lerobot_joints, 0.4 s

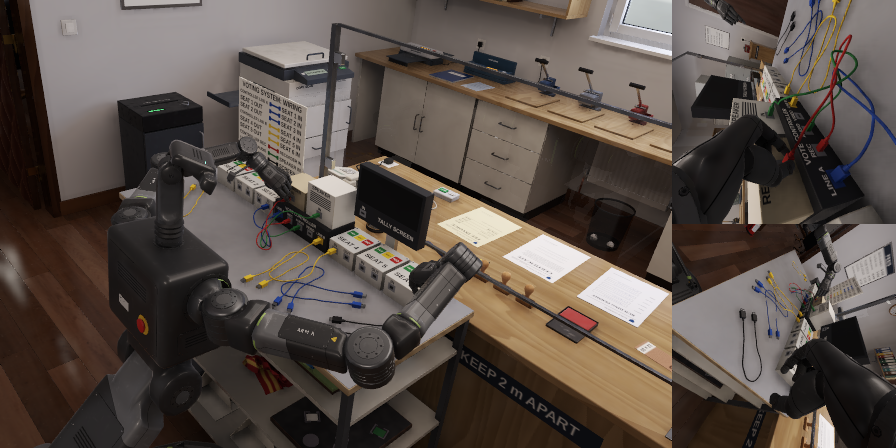R joints 104 68 -78 76 123 -87 -84, 506 -399 1073, 34 0 -94, 0 100 0, 20, tips 15 22 125, 15 71 126, 7 44 75, -10 40 66, -21 39 60. L joints 100 50 -97 50 140 -65 -114, 654 362 986, 57 -7 -82, 4 100 -5, 0, tips 16 -36 124, 16 -57 126, 7 -45 63, -10 -43 56, -22 -42 51. Torso joints 249. Base. Camera -518 -1075 1941, 62 62 -49, 74 -67 9
{"right_j1.pos": 104.1, "right_j2.pos": 68.2, "right_j3.pos": -78.1, "right_j4.pos": 75.6, "right_j5.pos": 122.5, "right_j6.pos": -86.7, "right_j7.pos": -84.0, "right_grip.pos": 21, "right_thumb_x.pos": 15.0, "right_thumb_y.pos": 22.1, "right_thumb_z.pos": 124.8, "right_index_x.pos": 15.4, "right_index_y.pos": 71.4, "right_index_z.pos": 125.7, "right_middle_x.pos": 6.6, "right_middle_y.pos": 43.7, "right_middle_z.pos": 74.6, "right_ring_x.pos": -9.7, "right_ring_y.pos": 40.2, "right_ring_z.pos": 65.8, "right_little_x.pos": -21.1, "right_little_y.pos": 38.9, "right_little_z.pos": 59.7, "left_j1.pos": 100.1, "left_j2.pos": 50.0, "left_j3.pos": -96.7, "left_j4.pos": 50.5, "left_j5.pos": 140.4, "left_j6.pos": -64.8, "left_j7.pos": -114.1, "left_grip.pos": 0, "left_thumb_x.pos": 15.7, "left_thumb_y.pos": -36.3, "left_thumb_z.pos": 124.0, "left_index_x.pos": 16.3, "left_index_y.pos": -57.1, "left_index_z.pos": 125.6, "left_middle_x.pos": 6.5, "left_middle_y.pos": -45.0, "left_middle_z.pos": 63.4, "left_ring_x.pos": -9.9, "left_ring_y.pos": -42.6, "left_ring_z.pos": 56.4, "left_little_x.pos": -22.1, "left_little_y.pos": -41.7, "left_little_z.pos": 51.2, "t1.pos": 249.2, "forward.pos": 0.0, "left.pos": 0.0, "turn_left.pos": 0.0}

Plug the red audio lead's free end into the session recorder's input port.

{"right_j1.pos": 104.1, "right_j2.pos": 68.1, "right_j3.pos": -78.1, "right_j4.pos": 75.5, "right_j5.pos": 122.5, "right_j6.pos": -86.7, "right_j7.pos": -84.0, "right_grip.pos": 21, "right_thumb_x.pos": 14.9, "right_thumb_y.pos": 21.6, "right_thumb_z.pos": 124.7, "right_index_x.pos": 15.4, "right_index_y.pos": 71.1, "right_index_z.pos": 125.7, "right_middle_x.pos": 6.6, "right_middle_y.pos": 43.8, "right_middle_z.pos": 74.7, "right_ring_x.pos": -9.8, "right_ring_y.pos": 40.2, "right_ring_z.pos": 64.9, "right_little_x.pos": -20.8, "right_little_y.pos": 38.8, "right_little_z.pos": 59.7, "left_j1.pos": 99.9, "left_j2.pos": 49.2, "left_j3.pos": -96.5, "left_j4.pos": 49.2, "left_j5.pos": 140.5, "left_j6.pos": -65.2, "left_j7.pos": -114.5, "left_grip.pos": 1, "left_thumb_x.pos": 17.7, "left_thumb_y.pos": -56.1, "left_thumb_z.pos": 116.2, "left_index_x.pos": 19.2, "left_index_y.pos": -37.2, "left_index_z.pos": 117.0, "left_middle_x.pos": 6.5, "left_middle_y.pos": -45.0, "left_middle_z.pos": 64.1, "left_ring_x.pos": -10.0, "left_ring_y.pos": -42.8, "left_ring_z.pos": 56.3, "left_little_x.pos": -21.7, "left_little_y.pos": -41.6, "left_little_z.pos": 51.7, "t1.pos": 249.2, "forward.pos": 0.1, "left.pos": 0.0, "turn_left.pos": 0.0}
